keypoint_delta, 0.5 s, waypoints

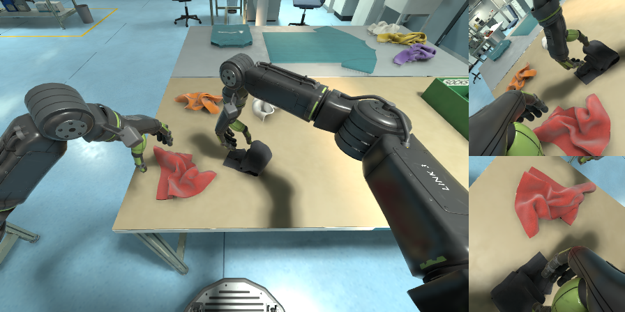R 20 442 420, 53 85 -7, -84 53 11, 39, tips 15 20 124, 21 74 125, 4 74 125, -13 75 122, -28 77 109. L -196 376 322, 0 100 -1, -41 -1 -91, 80, tips 15 1 124, 20 -94 125, 4 -94 125, -13 -95 122, -27 -95 107. Base. Head 0 50. Camera 1335, 0 77 64, 100 0 0

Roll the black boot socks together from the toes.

R616472483385567505362504526t500500500i500500500m500500500r500500500l500500500 L500500500502500504498500496t500499500i500500500m500500500r500500500l500499500 B500500500
